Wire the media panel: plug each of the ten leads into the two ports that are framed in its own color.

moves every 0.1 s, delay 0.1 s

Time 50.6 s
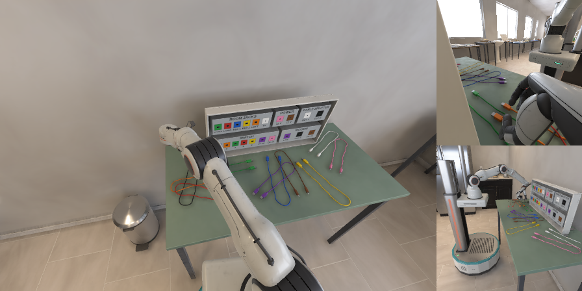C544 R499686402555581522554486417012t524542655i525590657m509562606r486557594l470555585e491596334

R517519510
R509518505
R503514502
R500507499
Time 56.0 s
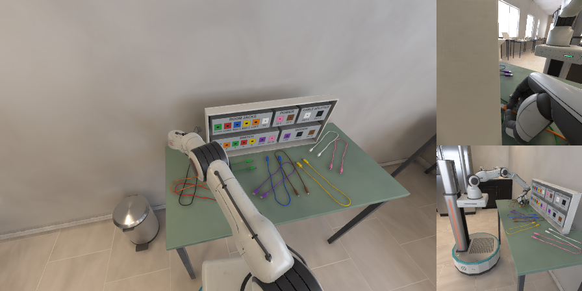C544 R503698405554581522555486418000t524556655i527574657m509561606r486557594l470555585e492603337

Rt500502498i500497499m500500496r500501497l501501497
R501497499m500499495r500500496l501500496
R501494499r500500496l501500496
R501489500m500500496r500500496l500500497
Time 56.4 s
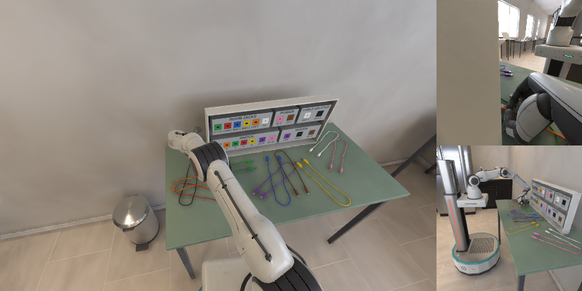C544 R503697405554581522555486418000t524556654i527573656m509561602r486557591l470556582e493602336

R501486499i501498499m499501497r500501497l500501497
R501481499m499501497r500501497
R501478499i501499499
R502476499
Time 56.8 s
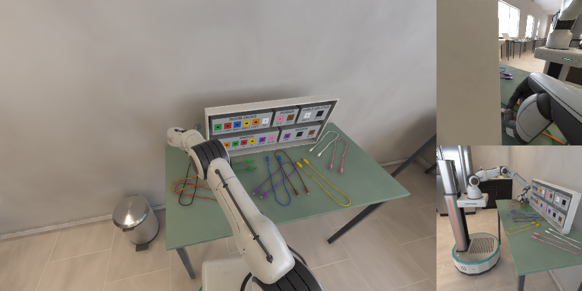C544 R503690405553581523555487418000t524556654i527573657m508562598r486558587l470557578e493596335

R502476499m501500499
R501480499
R501486499
R501492499
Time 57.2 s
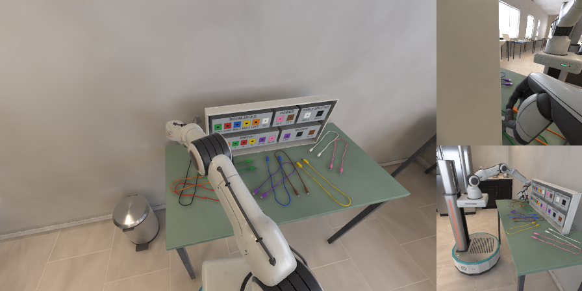C544 R503681405553582522555487418000t524556654i528574656m509562597r486558586l470557578e494591334

hold
R501500499
hold
R501501499t500501499
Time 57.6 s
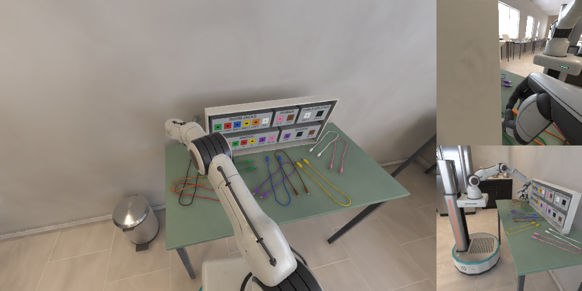C544 R503680405554581522555486418000t524556654i528574656m509562597r486558586l470557578e494591334

R502509499501500501500t500498500i500503500m500500502r500500502l501500501
R503516498502501502500t500492500i499510500m500500506r500500503l500500502
R504518498502501503500t500490501i498513501m499500508r500498505
R503516499502500503500t500492500i497511500r500498504l500499502
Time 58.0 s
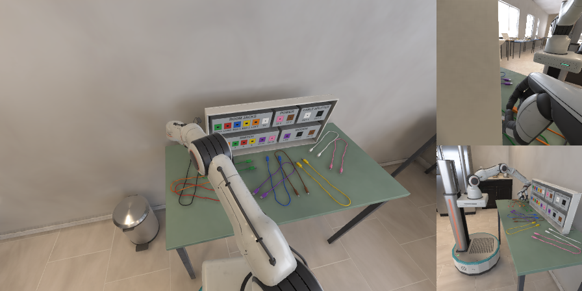C544 R504685404553582523554489417000t524551654i527580656m509562601r486558589l470557580e494593334

R502515498501500503500t500496500i498505500m500500503r500500503l500500502
R502513498501500503500i499502500r500501502l500500502
R502507499r499501502l500500503
R501501499500500501500
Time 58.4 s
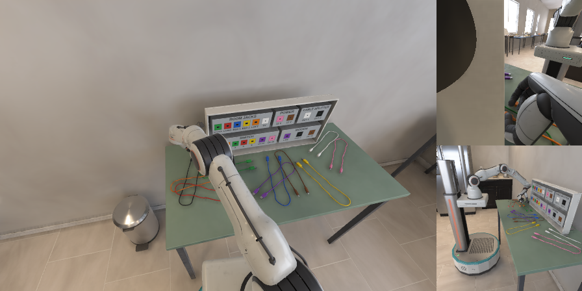C544 R504692404550583525554492416008t524545654i525588657m509562605r486557593l469557582e495593335

hold
Rl501499501
R501500499
R501506498501500499500
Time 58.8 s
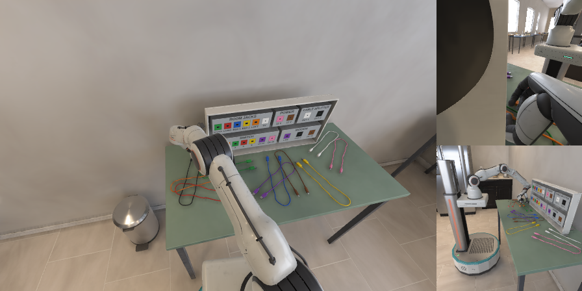C544 R504692404549583524554492416008t524545654i525588657m509562605r486557594l470555585e495593335

R501511497502500498500
R501514498
R501512499
R501507499
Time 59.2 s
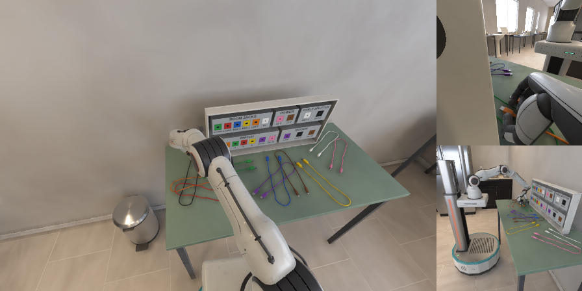C544 R504698404551582526554492416008t524545654i525588657m509562605r486557594l470555585e494597336

hold
hold
hold
hold
R501500500
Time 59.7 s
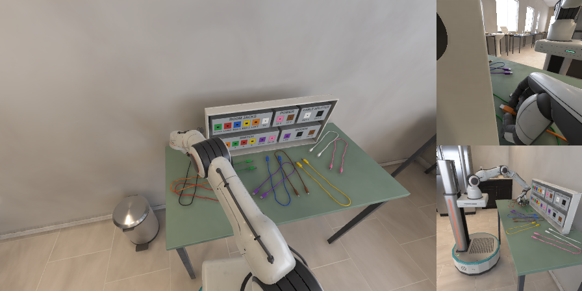C544 R504699404551582526554492416008t524545654i525588657m509562605r486557594l470555585e494597336

hold
R502500499
hold
R501500499
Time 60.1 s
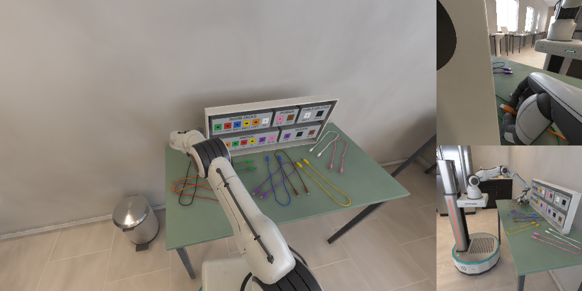C544 R504699404551582526554492416008t524545654i525588657m509562605r486557594l470555585e494597336

hold
hold
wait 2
R501500499
hold
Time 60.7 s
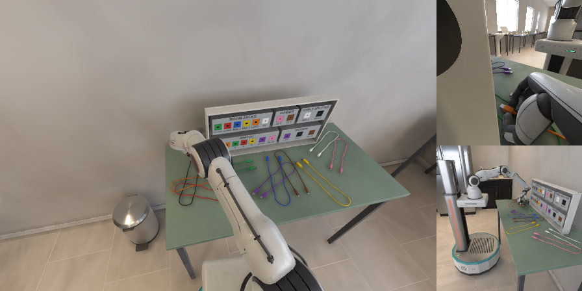C544 R504699404551582526554493416008t524545654i525588657m509562605r486557594l470555585e494598336

R501500499
hold
hold
R501500499
hold
R501501499
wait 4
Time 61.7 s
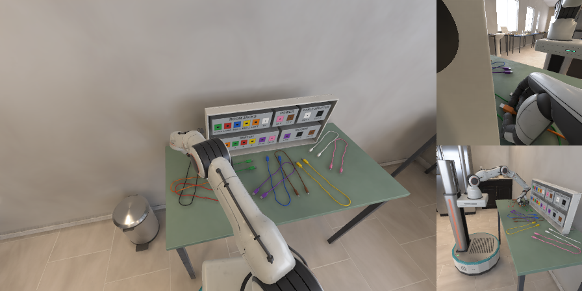C544 R504700404551582526554492416008t525546654i525588657m509562605r486557594l470555585e494598336

R501501499
Rt500502500i500497500
Rt500504500i501495500
Rt500504500
Rt500504500i501495500
Ri500498500
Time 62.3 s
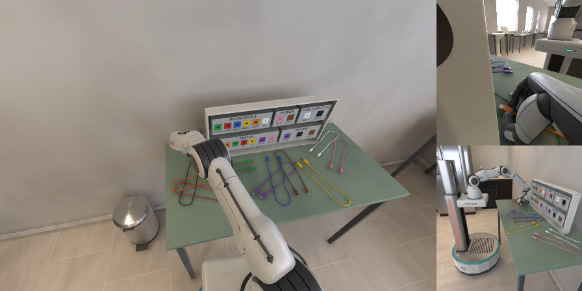C544 R504700404551582526554493416003t525549655i526583657m509561605r486557594l470555585e494598336

Rt501511495i502488494m500500498r500500498l500500498
R502501499t502524487i504476485m500500495r500500496l501500496
Rt504533480i507468477r500500496l501501496
R501500499i506469478m500500495r500500496l501501496
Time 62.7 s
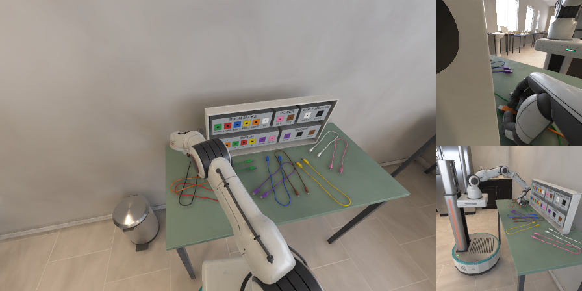C544 R504700404551582526554493416000t525551654i527581656m509562601r486557591l470556581e494598336

Rm500500495r500500496l501501496
Rt505533480i506468478r500501496
R501498498m500500496r500501496l500501497
R500495497m500500496r500501496l500501497
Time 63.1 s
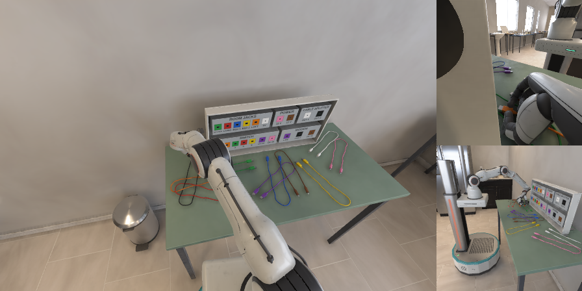C544 R504700404551582526554493416000t524551654i526581657m509562596r486557586l470557577e494598336

R499490497t506533479i507467476m500500496r500501496l500501497
R498486497m500501496r500501496l500501497
R498481496
R498478496m500502498r500502498l500501498
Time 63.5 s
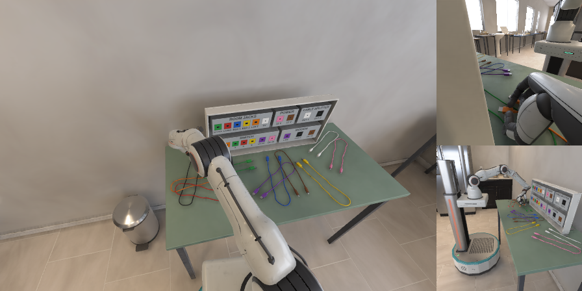C544 R503694402551582526554493416000t522552654i526582657m509563591r486558581l469559573e494593334

R498476497
R499477497
R500480498m500500499r499502499
R500484499
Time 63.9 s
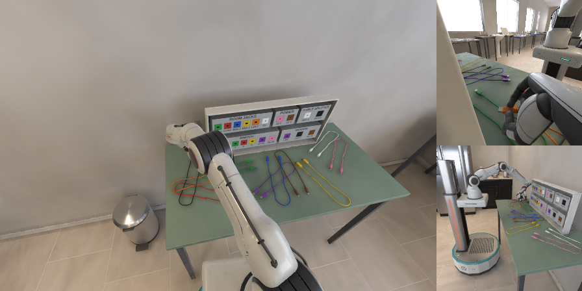C544 R502685402551582526555493416000t522552654i526582657m509564590r486560580l469559572e494587332

R501492499
hold
hold
R501499499
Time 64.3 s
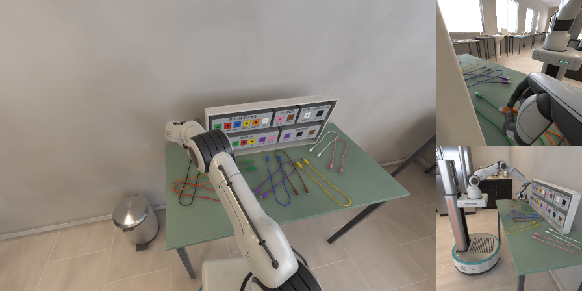C544 R502683402551582526554492416000t522552654i526582657m509564589r486561580l469559572e494586332

hold
R502497498500498500500
R504494495500494500500
R507491493501489501500
R509487491501485501500
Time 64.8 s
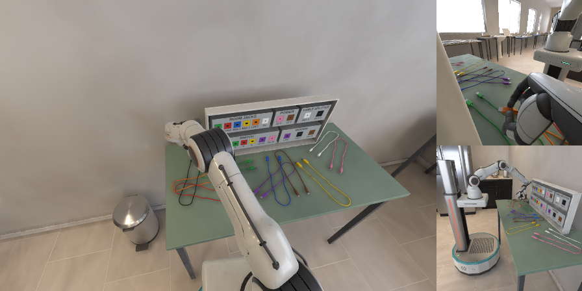C544 R503682401549582529559493420000t522552654i526582657m509564589r486561580l469559572e495580328

R510485489500483501500
R511485488500482501500
R512484488501481501500
R512484488500481500500
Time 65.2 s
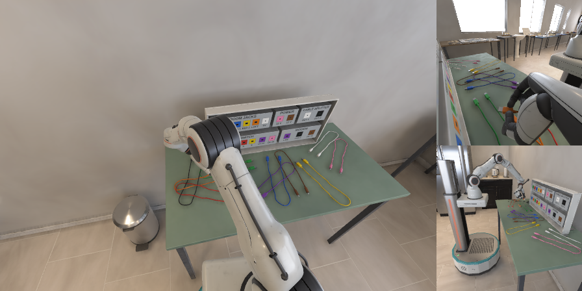C544 R507676397538582542579495439000t522552654i526582657m509564589r486561580l469559572e499562317

R512484489500482500500
R513484489500482501500
R513484489500481501500
R512484489500481501500
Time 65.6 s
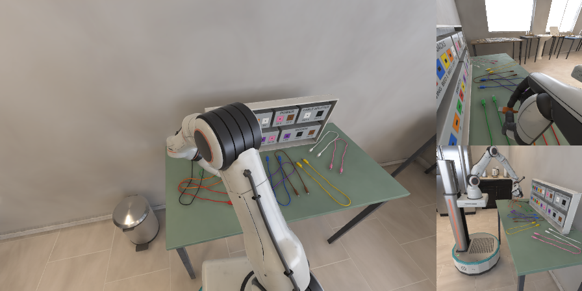C544 R510670394525582551592496460000t522552654i526582657m509564589r486561580l469559572e505552308

R512484490500482501500
R513484490500482501500
R513484490500482500500
R512485490500482500500
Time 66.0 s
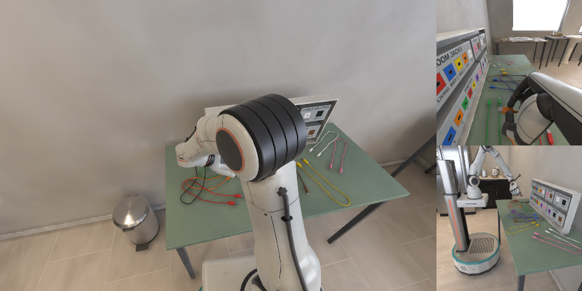C544 R514664391508582556599498488000t522552654i526582657m509564589r486561580l469559572e515541294

R510487492500484501500
R509489493500487501500
R507491494500489501500
R506493495500492500500
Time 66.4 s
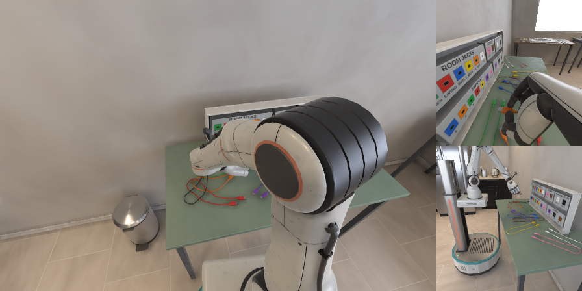C544 R517658387492582556599499516000t522552654i526582657m509564589r486561580l469559572e527534278

R505494497500494500500
hold
hold
hold
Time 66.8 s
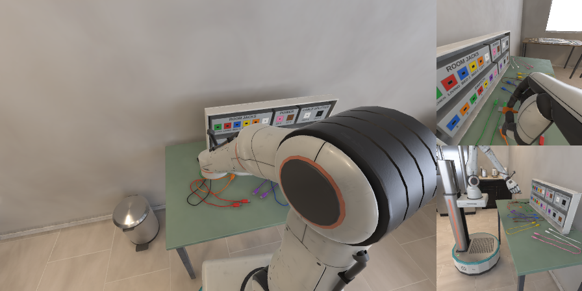C544 R519656386487582555597500523000t522552654i526582657m509564589r486561580l469559572e529533274

hold
hold
R500500500
hold
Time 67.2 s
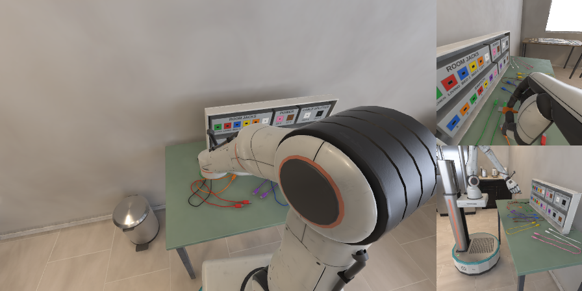C544 R519656386488582555597500522000t522552654i526582657m509564589r486561580l469559572e529533275

hold
hold
R501501499
R501506499e500507500
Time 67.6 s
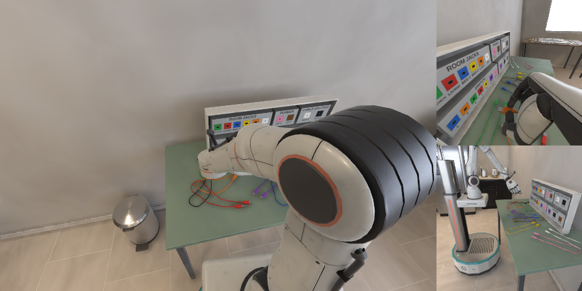C544 R519657386488582555597500522000t522552654i526582657m509564589r486561580l469559572e529533275

R501514500e500516499
R501521500e500522501
R500525500e498522503
R500526499e498522504
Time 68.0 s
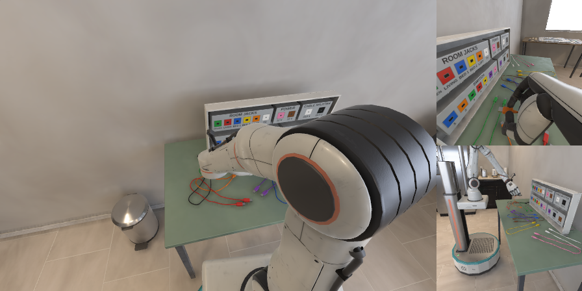C544 R519658386488583555597500523000t522552654i526582657m509564589r486561580l469559572e528533276

R501522499e500521501
R501517499e501520498
R501512499e503519494
Re502511495
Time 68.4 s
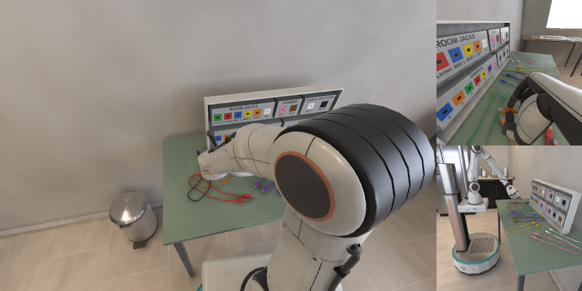C544 R519657386488582555597499522000t522552654i526582657m509564589r486561580l469559572e529533275

R501500500
hold
hold
hold
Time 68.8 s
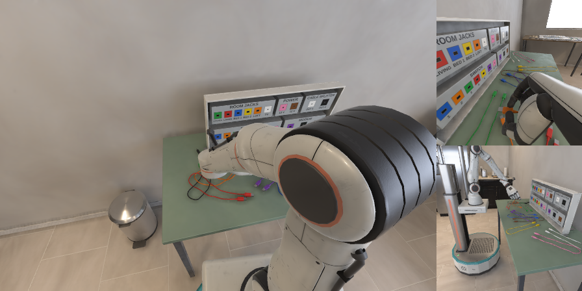C544 R519656386488582555597500522000t522552654i526582657m509564589r486561580l469559572e529533275

R497500506
R494501515
R493502526501500499500
R493503533
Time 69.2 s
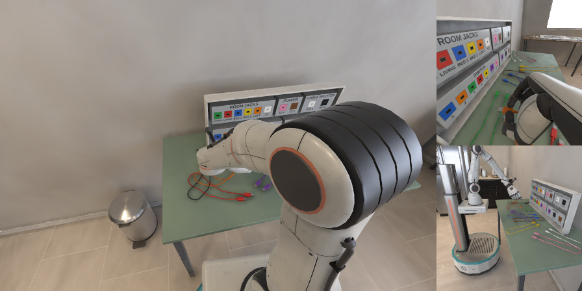C544 R516657393488582556597499522000t522552654i526582657m509564589r486561580l469559572e526534280

R493502535500500500500
R494501533
R495501528
R495501524
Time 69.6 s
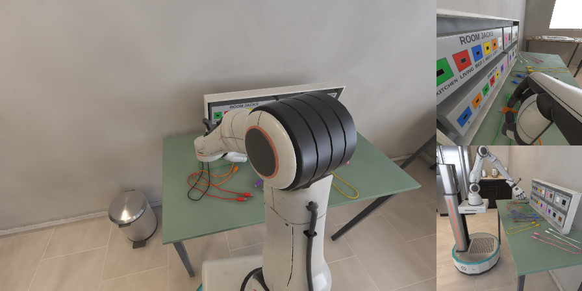C544 R513658407488583555597499523000t522552654i526582657m509564589r486561580l469559572e522538291

R496500520
R497500515
R499499508
hold
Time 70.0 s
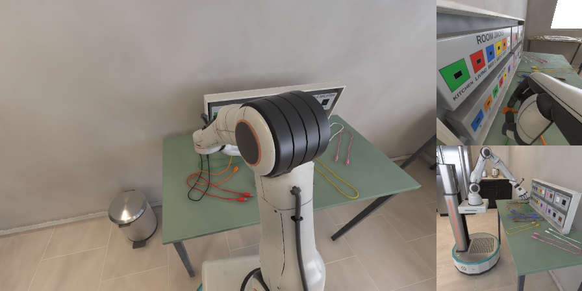C544 R512659414488583555597499522000t522552654i526582657m509564589r486561580l469559572e520540296

hold
R501499499
R501499500
R500498504501503500500
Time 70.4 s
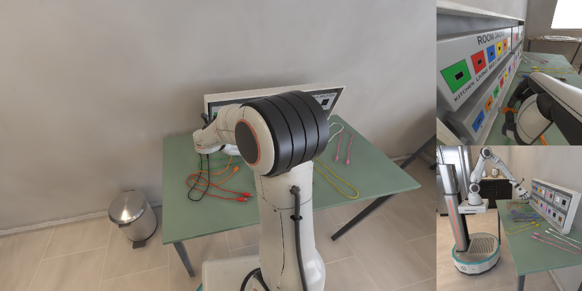C544 R512659414488582556597499522000t522552654i526582657m509564589r486561580l469559572e520540296

R499498507501507500500
R498498509500508500500
R498498509500508500500
R498497508500507500500
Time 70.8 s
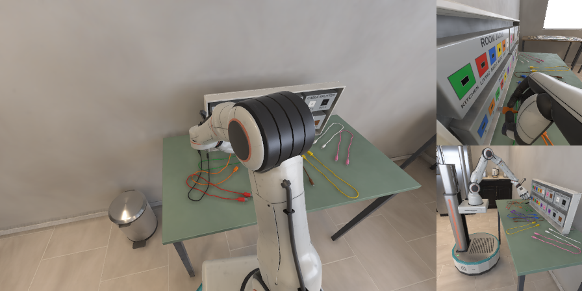C544 R511658418495582557599499512000t522552654i526582657m509564589r486561580l469559572e517543301

R498498507500506500500
R499498506
R500499505
R500498504
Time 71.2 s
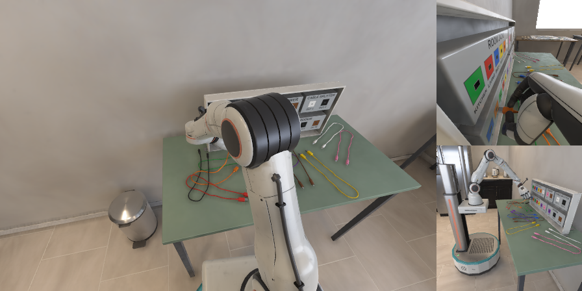C544 R511657421498582557600498506000t522552654i526582657m509564589r486561580l469559572e515545304

R500499503
R500499501
R501499500
hold
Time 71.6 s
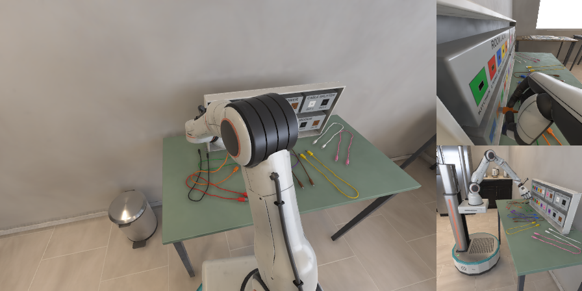C544 R510657422498582557600498506000t522552654i526582657m509564589r486561580l469559572e515546305

hold
R501499499
R501499498
R501500498
R502501498
R502501500
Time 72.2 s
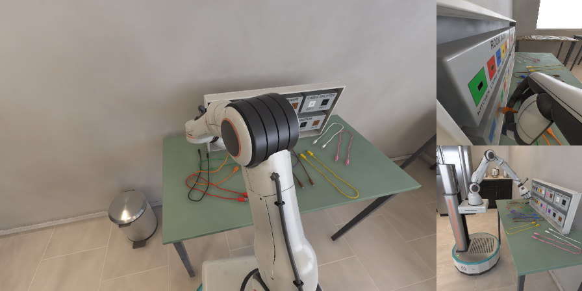C544 R511658422498582557600498506000t522552654i526582657m509564589r486561580l469559572e515546304

R501499502
hold
R500499500
hold
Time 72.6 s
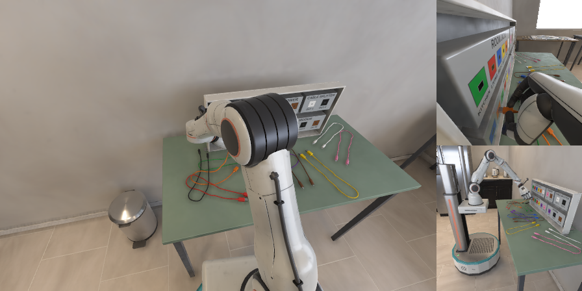C544 R511658423498582557600498506000t522552654i526582657m509564589r486561580l469559572e515546305

hold
R500498501
R500498502
R499499503
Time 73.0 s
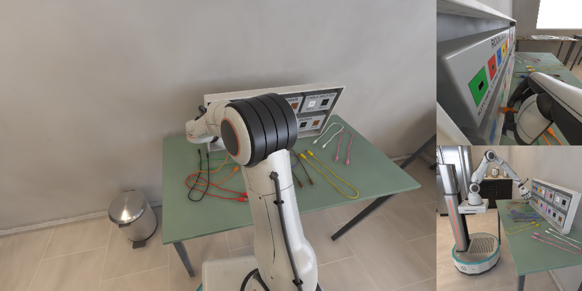C544 R511658423498582557600498506000t522552654i526582657m509564589r486561580l469559572e515546305

R499498503
R499498504
R499498505
hold
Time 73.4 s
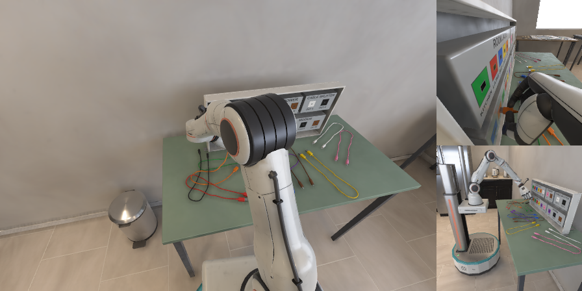C544 R511658424498582557600499506000t522552654i526582657m509564589r486561580l469559572e515547306

hold
hold
hold
R499498501500500500500
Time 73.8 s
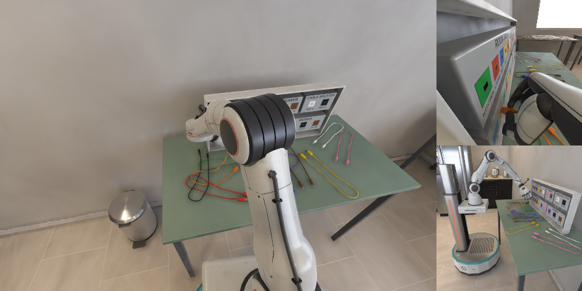C544 R511658424498582557600499506000t521552654i526582657m509564589r486561580l469559572e515547306

hold
R500499499
R501499498t506524487i505474484
Rt501507497i501492496
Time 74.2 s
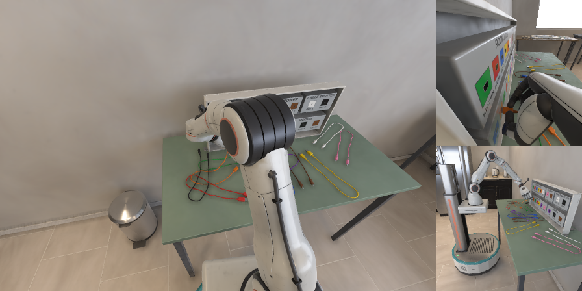C544 R511658424498582557600499506000t522552654i526582658m509564589r486561580l469559572e515547306

Rt500499500i500501500
R501499499i500502500
Rt500498500i500502500
Rt500497500i500502500
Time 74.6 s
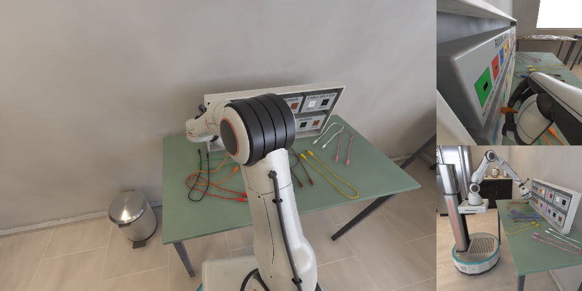C544 R511658424498582557600499506002t521550654i526584658m509564589r486561580l469559572e515547306

Rt500496500i499503500
hold
Rt501499500i499501499m500499506r500498505l501498504
Rt502500500i500500499m500499508
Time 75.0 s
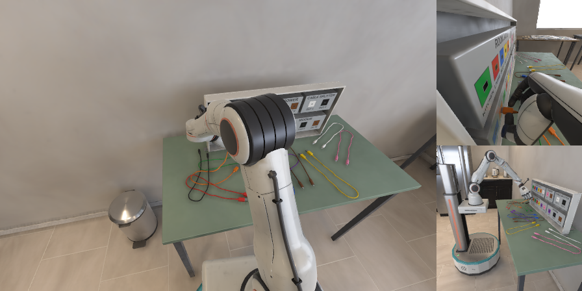C544 R511658424498582557600499506007t521547654i525587658m509564589r486561580l469559572e515547306

R501499498500499501500m500499508r501496506l500498508
R501500496498496502500t502500501m500500509r501498507l500498506
R502500494495494503500m500500503r500499506l500500505
R503500493494492503500m500500503r499500506l501500502
